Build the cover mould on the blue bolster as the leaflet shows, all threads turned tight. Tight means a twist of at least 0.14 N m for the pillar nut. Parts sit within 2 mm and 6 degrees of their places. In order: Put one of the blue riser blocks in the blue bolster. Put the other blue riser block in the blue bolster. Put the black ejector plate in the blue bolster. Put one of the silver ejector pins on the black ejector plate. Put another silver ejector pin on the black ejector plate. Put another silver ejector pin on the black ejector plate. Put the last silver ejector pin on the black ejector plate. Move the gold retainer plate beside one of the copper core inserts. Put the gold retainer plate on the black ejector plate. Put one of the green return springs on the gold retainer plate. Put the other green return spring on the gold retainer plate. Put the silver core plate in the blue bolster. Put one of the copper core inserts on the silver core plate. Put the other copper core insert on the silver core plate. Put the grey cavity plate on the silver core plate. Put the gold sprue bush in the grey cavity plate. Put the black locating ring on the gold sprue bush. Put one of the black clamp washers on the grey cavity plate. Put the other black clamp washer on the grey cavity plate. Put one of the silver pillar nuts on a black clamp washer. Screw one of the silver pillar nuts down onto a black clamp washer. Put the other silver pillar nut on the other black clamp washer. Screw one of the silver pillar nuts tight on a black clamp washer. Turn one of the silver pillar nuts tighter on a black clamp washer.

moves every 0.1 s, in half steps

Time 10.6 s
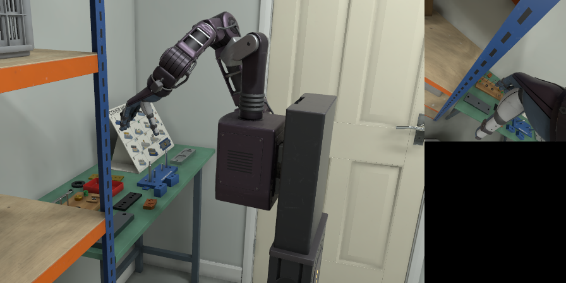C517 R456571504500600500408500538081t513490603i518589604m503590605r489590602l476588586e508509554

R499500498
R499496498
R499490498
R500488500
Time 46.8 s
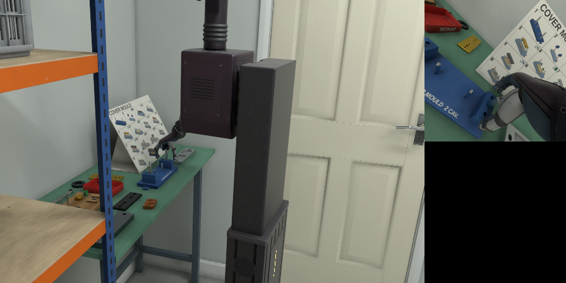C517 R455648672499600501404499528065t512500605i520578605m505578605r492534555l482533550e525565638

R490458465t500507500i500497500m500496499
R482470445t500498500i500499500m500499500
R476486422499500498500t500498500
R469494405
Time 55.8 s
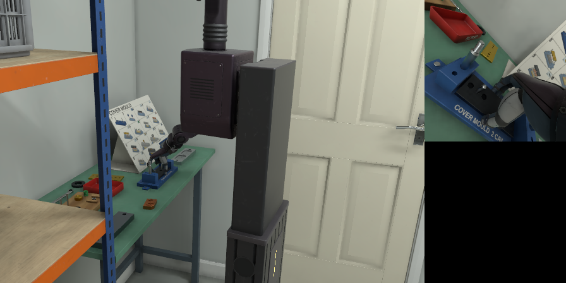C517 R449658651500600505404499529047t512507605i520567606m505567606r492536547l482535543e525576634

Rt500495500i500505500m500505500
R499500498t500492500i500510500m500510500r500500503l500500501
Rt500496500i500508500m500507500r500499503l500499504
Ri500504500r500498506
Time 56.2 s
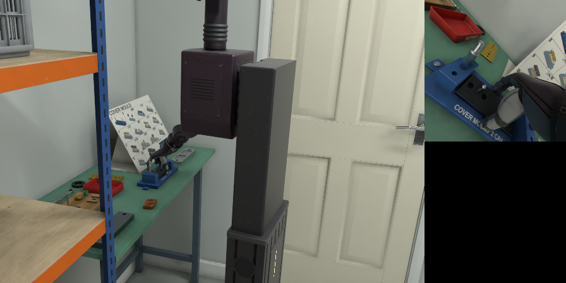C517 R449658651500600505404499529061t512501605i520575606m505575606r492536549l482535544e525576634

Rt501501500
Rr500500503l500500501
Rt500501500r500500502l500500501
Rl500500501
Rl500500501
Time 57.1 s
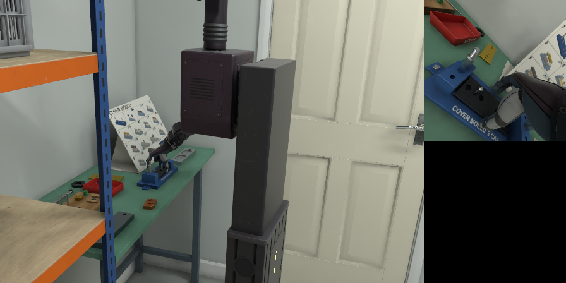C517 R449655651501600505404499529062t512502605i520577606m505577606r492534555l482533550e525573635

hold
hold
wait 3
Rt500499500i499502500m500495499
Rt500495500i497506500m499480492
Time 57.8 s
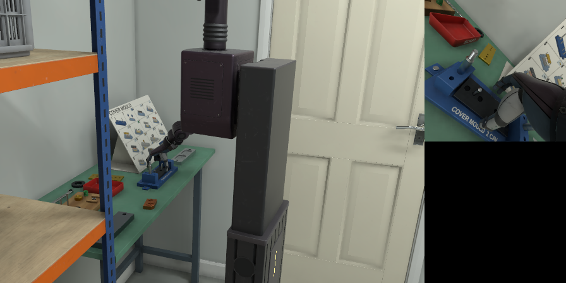C517 R449654651500600505404499529062t512502605i520577606m505575606r492534556l482533550e526573635

Rt500491499i494510499m499468477
Rt500490498i494509498m500469466
Rm502482468
hold
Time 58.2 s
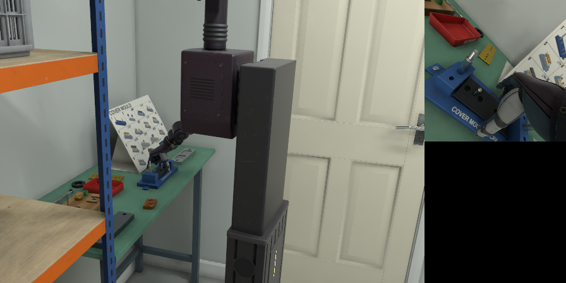C517 R449654651500600505404499529058t512491603i513586605m505537567r492534556l482533550e526573635

hold
Rm500500497
hold
Rm500500499
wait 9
R488478480500498500500t500511502i499493501
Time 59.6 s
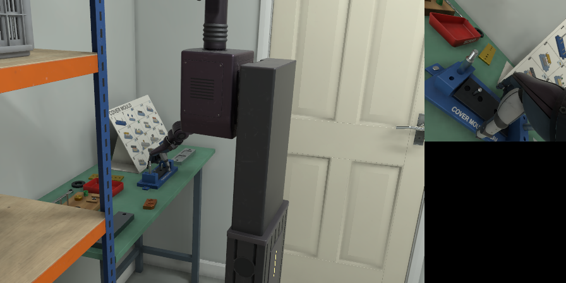C517 R449654651500600505404499529059t512490603i513586605m505537562r492534556l482533550e526573635

R477456461500494500500t500517501i499488500
R468438445500492500500t500516501i500490500
R461430434500490500500t500512500
R457434429500488500500t500513500i500492499
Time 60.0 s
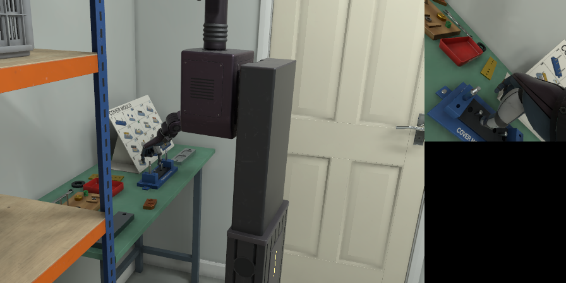C517 R443644642500600505403499525036t512506604i512573606m505537562r492534556l482533550e525570637

R454446426498488499500t500513500i500490500
R449468417498488499500t500510500i500489500
R443490410498486501500t501508500i500488500
R440500407498484501500t501503499i501494499
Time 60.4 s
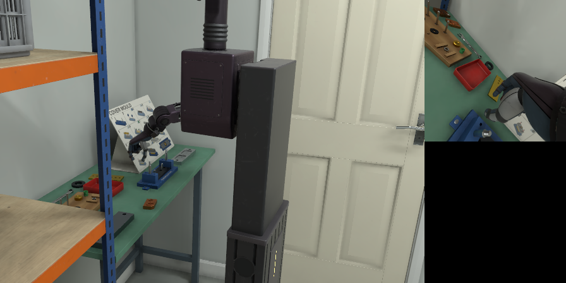C517 R431635623500600504401499514015t512521605i513560606m505537562r492534556l482533550e518575635

R441502402498484499500t500502500i500495500
R441502402500486500500t501505499i501494499e432540471
R442504404500486500500t501512497i501487497m500500497r500500498l500501498
R440502405498486501500t500502499i500497499m501500500r500500499l500500501
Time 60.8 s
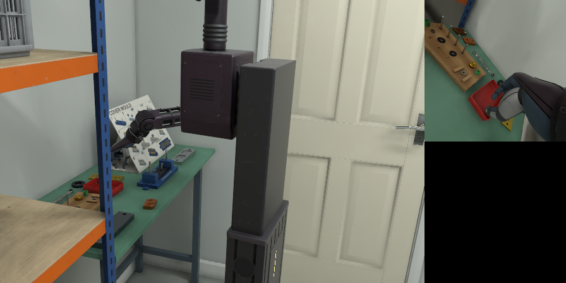C517 R420635605500600504400500504007t513525604i513553605m505537562r492534555l482533550e502584628

R442502406498486501500t501507498i501493498m500500499r500500499l500500499
R442504406498484501500t500494502i499506502m500500502r500500501l500500501
R442504404498484501500
R442502404500486500500t499494502m500500501
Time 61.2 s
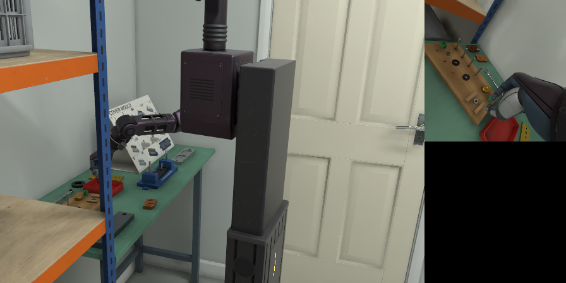C517 R405636582500600502400500491005t513526604i513552605m505537562r492534555l482533550e486591617

R444502404500486500500
R442502404498486501500
R442502404498484501500e430494435
R442502404498484501500
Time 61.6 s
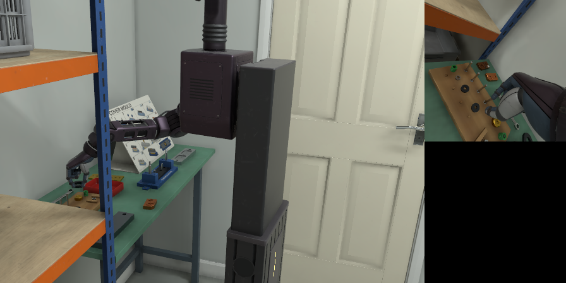C517 R392637561500600501402500480009t513524605i513554605m505537563r492534555l482533550e471592603

R442502406498486501500
R445502409498486501500
R451502416501488502500
R463500436501490502500
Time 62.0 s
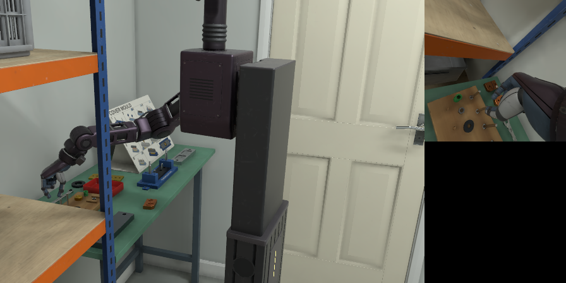C517 R381638544501600500404501471009t512524605i513554605m505537563r492534555l482533550e458588585

R475500457e471478463
R487500477498498501500
hold
hold
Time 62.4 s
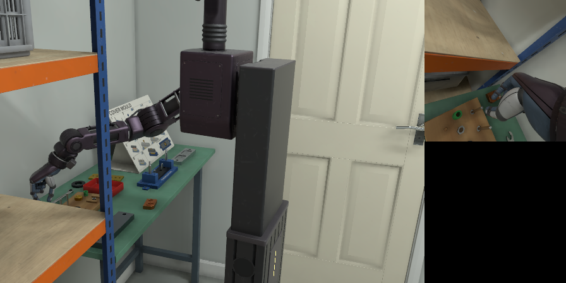C517 R376638536500600500406500467009t512524605i513554605m505537562r492534555l482533550e454585580

hold
hold
hold
R502500499
R502500501
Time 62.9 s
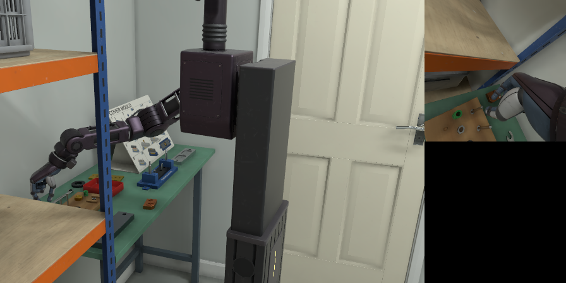C517 R376638536500600500405500467009t512524605i513554605m505537562r492534555l482533550e454585580

hold
hold
hold
R505516496500498500500e498498501
R507532494e498496499
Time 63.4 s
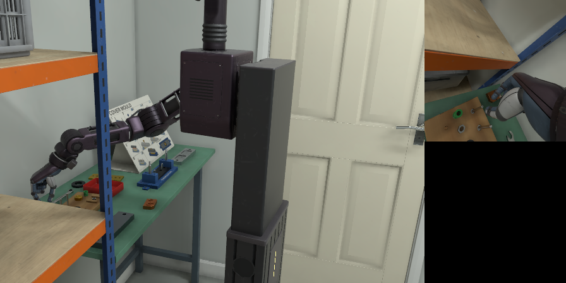C517 R376639536500600499406500467009t512524605i513554605m505537562r492534555l482533550e454585581

R505534496e495496495
R503530497e495494495
R501526498e496496493
R501522498e498498492
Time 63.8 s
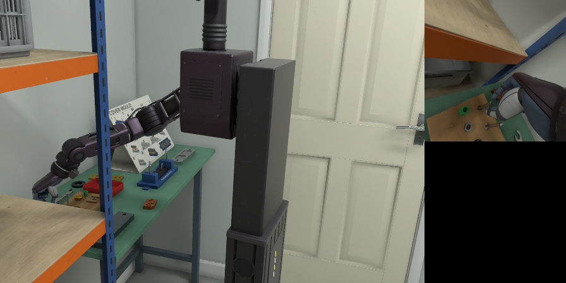C517 R377646536500600500406500467009t512524605i513554605m505537562r492534555l482533550e453584579

R501512498
hold
hold
Rt500506500i500495500
hold
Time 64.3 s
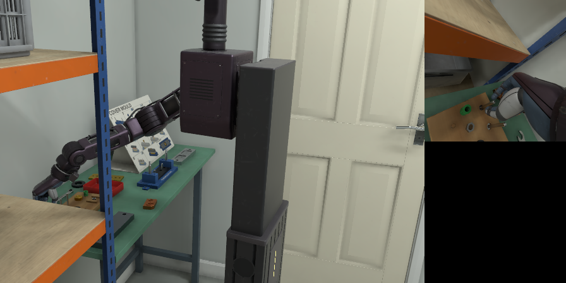C517 R377648535500600499406500467007t512525605i513553606m505537562r492534555l482533550e453584579

Rt500506500i500494500
Rt500506500i501494500
Rt500505500i501494500
hold
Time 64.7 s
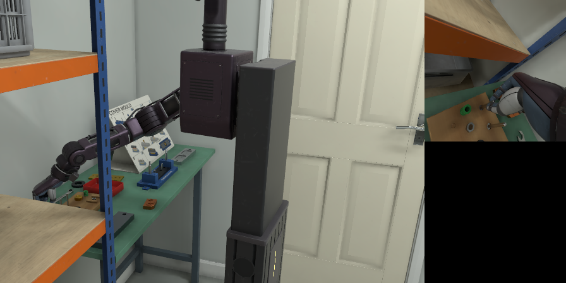C517 R377648535500600499406500467000t512531605i513547606m505537562r492534555l482533550e453584579

Rt500503498i500497498m500500499r500500499
Ri500497498m500500498l500500499
hold
Rt501504499i500499499r500500499
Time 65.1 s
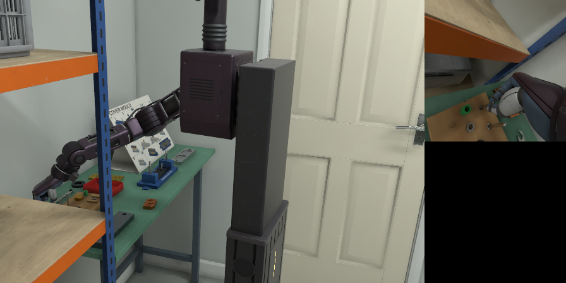C517 R377648535500600499406500467000t512530605i514544606m505537561r492534554l482533549e453584579

hold
R501498498
R501486498
R502470499e493486521
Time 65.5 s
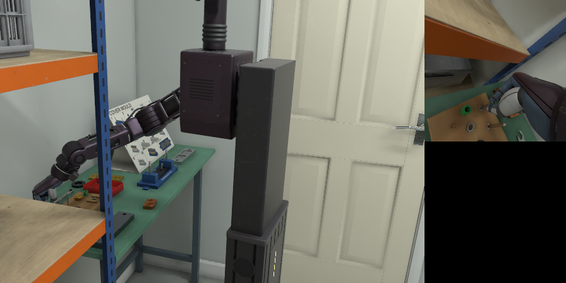C517 R377647535500600499406500467000t512529605i514544606m505537561r492534554l482533549e453584579

R504454505e495480535
R508440512e498478544
R514432521500498500500
R521436531
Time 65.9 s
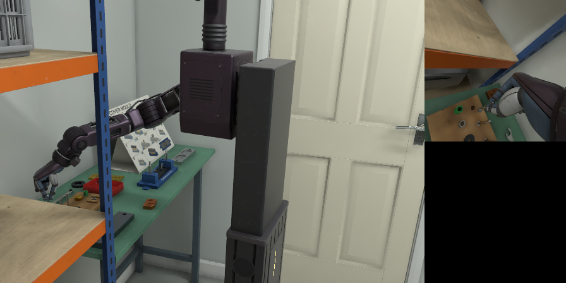C517 R378637537500600500406500466000t512529605i514544606m505537561r492534554l482533549e452579589

R531456550500498500500
R542480569
R552496583500496500500
R554502589e555492584
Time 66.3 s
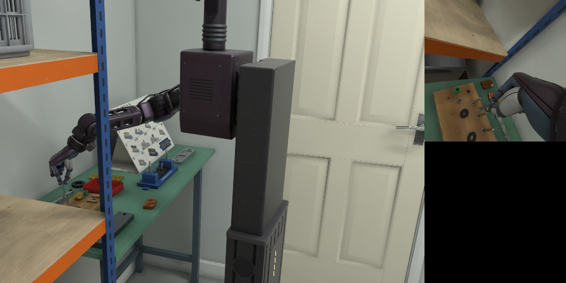C517 R387629553499600500407499464000t512529605i514544606m505537561r492534554l482533549e460578605

R557504590499496498500
R557504590
R555504591502496499500
R555502591
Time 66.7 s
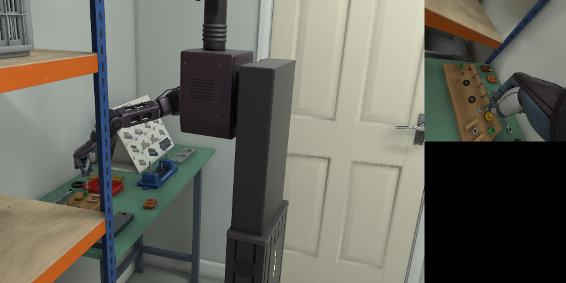C517 R399630573499600500408499462000t512529605i514544606m505537561r492534554l482533549e474575622

R555502591499496498500
R555504593
R555504593500498500500e569466547
R557504590500496500500e566462542
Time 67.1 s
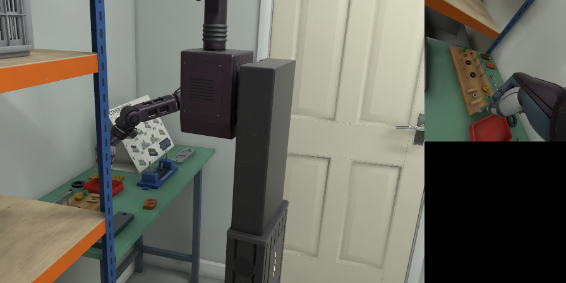C517 R411631594499600500408499460000t512529605i514544606m505537561r492534554l482533549e490570633

R555502591
R555502591500496500500
R555504591
R555504591502496499500
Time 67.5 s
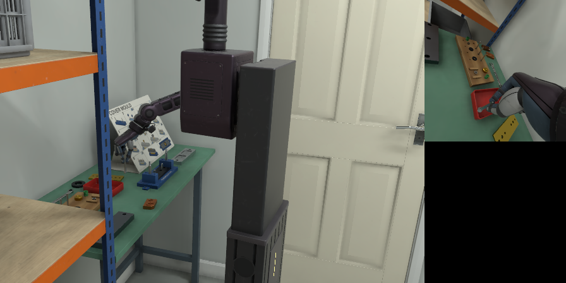C517 R424632614499600499409499458000t512529605i514544606m505537561r492534554l482533549e504563640

R555504591
R555502591499496498500
R555502591
R555502591500496500500
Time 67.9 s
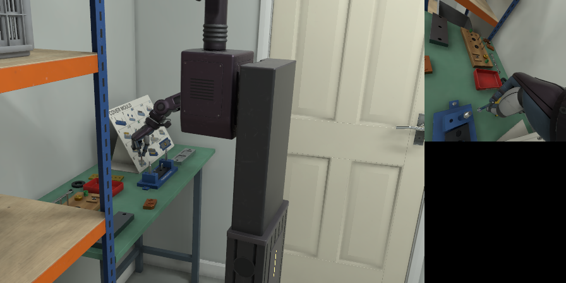C517 R434632632500600499410500456000t512529605i514544606m505537561r492534554l482533549e515559641

R553504591
R553504591502496499500
R551504585502496499500
R546508576500496500500
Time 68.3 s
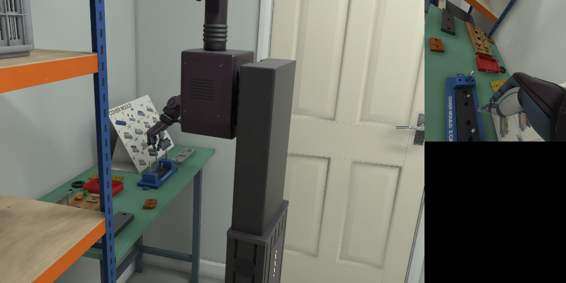C517 R448633655500600500412500453000t512529605i514544606m505537561r492534554l482533549e519559641

R535524557
R522540535502498499500e474524495
R512544520
R505538509
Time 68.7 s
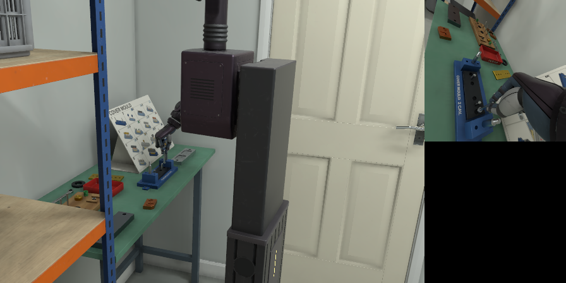C517 R453641665500600500412499452000t512529605i514544606m505537561r492534554l482533549e515564640

R502524501
R501508498
hold
hold
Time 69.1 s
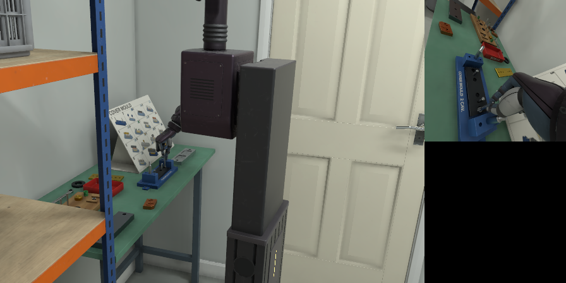C517 R454644665500600500412500452000t512529605i514544606m505537561r492534554l482533549e513567639

hold
hold
R499496498
R499496496
hold
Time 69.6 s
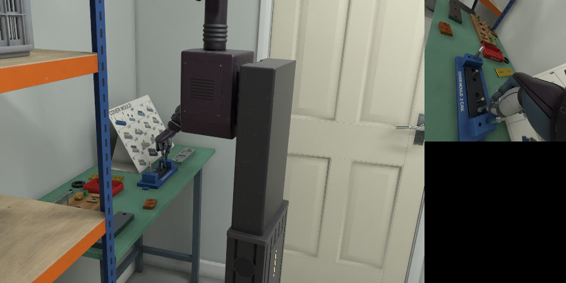C517 R454644665500600500412500452000t512529605i514544606m505537561r492534554l482533549e514566639

R499498498
R499498498
hold
hold
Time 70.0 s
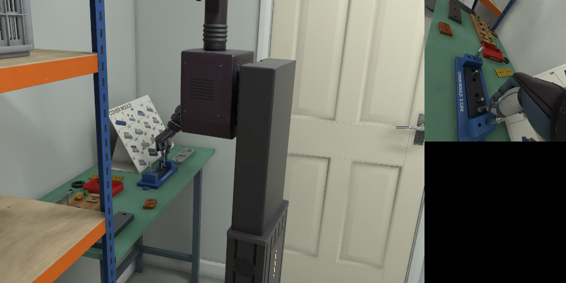C517 R453644665500600500412500452000t512529605i514544606m505537561r492534554l482533549e513566639

R499500498497500503500
hold
R499500498497500503500
R499502496497500503500
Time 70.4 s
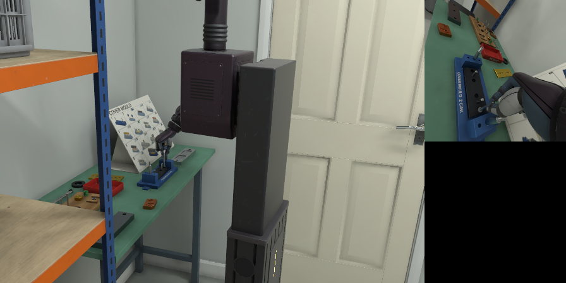C517 R453644665498600498412497452000t512529605i514544606m505537561r492534554l482533549e513567639

hold
R499502498
R499502498
R498502499
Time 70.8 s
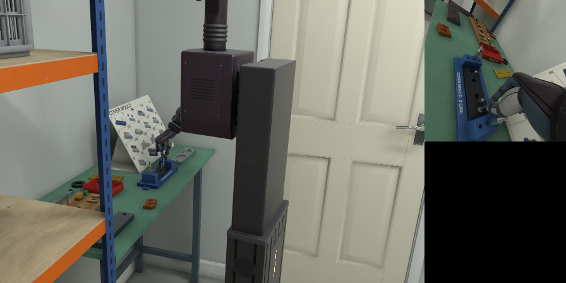C517 R453645665497600497412496452000t512529605i514544606m505537561r492534554l482533549e512568638

R499502498
R501502496
hold
hold
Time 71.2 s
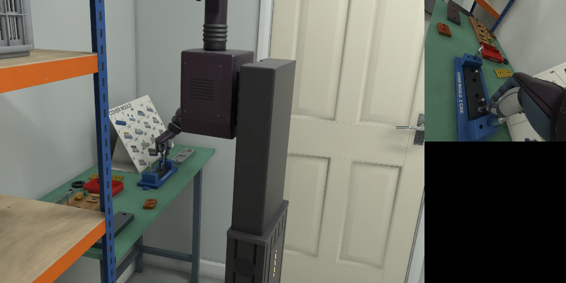C517 R453646665497600497412496452000t512529605i514544606m505537561r492534554l482533549e511569638

R499498498
hold
hold
R499500498
R501502498t501504499
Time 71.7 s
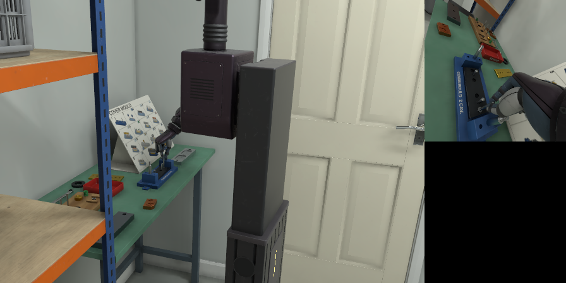C517 R453646665497600497412496452000t512529605i514544606m505537561r492534554l482533549e511569638

Rt500501500
Rt500499500i500501500
Rt500497500i500504501
Rt500496500i499506501
